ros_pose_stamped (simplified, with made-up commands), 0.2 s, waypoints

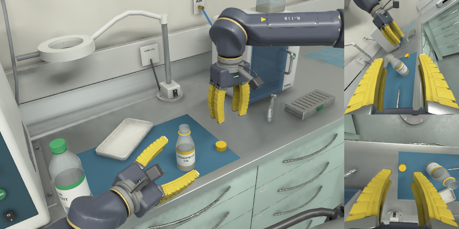R 630 -8 133, -1 0 -100, -20 98 0, 51. L 490 181 136, 58 -81 -10, -73 -46 -50, 80. Camera -9 295 581, 83 -18 -53, -26 -96 -7
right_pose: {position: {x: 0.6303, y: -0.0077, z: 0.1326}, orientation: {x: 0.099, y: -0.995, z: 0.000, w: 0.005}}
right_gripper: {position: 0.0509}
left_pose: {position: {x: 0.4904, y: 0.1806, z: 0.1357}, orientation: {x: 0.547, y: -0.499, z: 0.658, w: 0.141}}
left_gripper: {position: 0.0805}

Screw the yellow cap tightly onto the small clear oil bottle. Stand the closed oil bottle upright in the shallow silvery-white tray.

right_pose: {position: {x: 0.6433, y: 0.0002, z: 0.1016}, orientation: {x: 0.099, y: -0.995, z: -0.001, w: 0.002}}
right_gripper: {position: 0.0503}
left_pose: {position: {x: 0.5119, y: 0.1733, z: 0.1107}, orientation: {x: 0.646, y: -0.348, z: 0.660, w: 0.164}}
left_gripper: {position: 0.0801}
